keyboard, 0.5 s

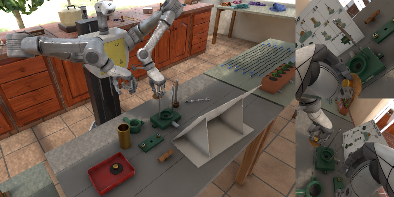R -120 500 788, 0 100 1, 99 0 17, 34, tips 14 25 134, 26 75 135, 6 76 135, -11 44 71. L 37 632 958, 7 100 6, -65 0 76, 13, tips 16 -33 134, 26 -60 135, 7 -64 135, -11 -47 61. Base. Camera 765, -2 57 82, 100 3 0

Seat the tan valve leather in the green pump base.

R> x1 L> d30 f42 s58 x13 thumb -1 -1 0
